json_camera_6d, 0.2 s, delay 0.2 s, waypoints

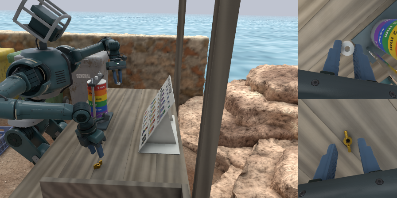R -211 218 905, 13 82 56, 84 21 -50, 34. L -184 -105 1340, 11 98 15, -84 18 -52, 21. Base. Camera 613, 2 -93 -37
{"right": {"position": [-0.211, 0.218, 0.905], "rotation": [0.528, -0.534, 0.661, 0.839, 0.209, -0.502], "gripper": 0.034}, "left": {"position": [-0.184, -0.105, 1.340], "rotation": [0.537, 0.072, -0.841, -0.837, 0.175, -0.519], "gripper": 0.021}, "base": [0.000, 0.000, 0.000]}

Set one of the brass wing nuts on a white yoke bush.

{"right": {"position": [-0.211, 0.217, 0.905], "rotation": [0.525, -0.531, 0.665, 0.841, 0.208, -0.499], "gripper": 0.034}, "left": {"position": [-0.228, -0.142, 1.231], "rotation": [0.508, 0.078, -0.858, -0.855, 0.164, -0.492], "gripper": 0.009}, "base": [0.000, 0.000, 0.001]}
